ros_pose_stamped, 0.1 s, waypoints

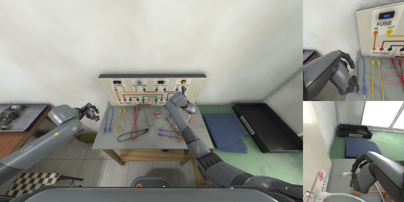R 587 -276 88, 45 -7 -89, -40 -91 -13, 0, tips 16 38 107, 24 53 109, 6 45 64, -14 43 57. L 471 331 169, 12 -36 -92, -82 -56 11, 11, tips 17 -27 107, 26 -65 109, 6 -44 75, -13 -40 67. Base. Head 0 49. Camera 128 0 699, 66 0 -75, 0 -100 0
right_pose: {position: {x: 0.5874, y: -0.2759, z: 0.0878}, orientation: {x: -0.948, y: 0.215, z: -0.234, w: 0.014}}
right_gripper: {position: 0.0000}
right_thumb: {thumb_x: 0.0164, thumb_y: 0.0379, thumb_z: 0.1071}
right_index: {index_x: 0.0245, index_y: 0.0532, index_z: 0.1088}
right_middle: {middle_x: 0.0056, middle_y: 0.0451, middle_z: 0.0640}
right_ring: {ring_x: -0.0135, ring_y: 0.0427, ring_z: 0.0571}
left_pose: {position: {x: 0.4714, y: 0.3311, z: 0.1692}, orientation: {x: 0.872, y: -0.449, z: 0.140, w: 0.137}}
left_gripper: {position: 0.0109}
left_thumb: {thumb_x: 0.0174, thumb_y: -0.0270, thumb_z: 0.1073}
left_index: {index_x: 0.0256, index_y: -0.0650, index_z: 0.1087}
left_middle: {middle_x: 0.0056, middle_y: -0.0438, middle_z: 0.0751}
left_ring: {ring_x: -0.0131, ring_y: -0.0401, ring_z: 0.0670}
base: {forward: 0.0000, left: 0.0000, turn_left: 0.000}
head: {pan: 0.002, tilt: 0.850}

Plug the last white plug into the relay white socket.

right_pose: {position: {x: 0.5907, y: -0.2292, z: 0.0947}, orientation: {x: -0.949, y: 0.212, z: -0.235, w: 0.017}}
right_thumb: {thumb_x: 0.0184, thumb_y: 0.0430, thumb_z: 0.1051}
right_index: {index_x: 0.0245, index_y: 0.0487, index_z: 0.1057}
right_middle: {middle_x: 0.0056, middle_y: 0.0451, middle_z: 0.0630}
right_ring: {ring_x: -0.0135, ring_y: 0.0427, ring_z: 0.0561}
left_pose: {position: {x: 0.4718, y: 0.3315, z: 0.1688}, orientation: {x: 0.873, y: -0.446, z: 0.140, w: 0.138}}
left_gripper: {position: 0.0118}
left_thumb: {thumb_x: 0.0175, thumb_y: -0.0269, thumb_z: 0.1085}
left_index: {index_x: 0.0257, index_y: -0.0658, index_z: 0.1091}
left_middle: {middle_x: 0.0056, middle_y: -0.0436, middle_z: 0.0744}
left_ring: {ring_x: -0.0133, ring_y: -0.0407, ring_z: 0.0668}
base: {forward: 0.0000, left: 0.0000, turn_left: 0.001}
head: {pan: 0.004, tilt: 0.851}
